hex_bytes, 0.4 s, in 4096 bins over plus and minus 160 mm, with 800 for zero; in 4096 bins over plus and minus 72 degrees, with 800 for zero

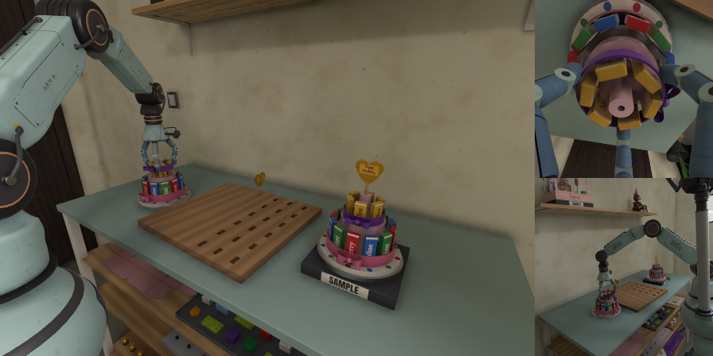R -404 290 954, 1 100 -2, -73 -1 -68, 86, tips 0 -54 147, 42 24 147, -45 25 147. Base. Camera 1286, 0 34 94, 100 0 0

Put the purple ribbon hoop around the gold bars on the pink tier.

7F97FC8F48008008007EE800800800800800800800800800800800800
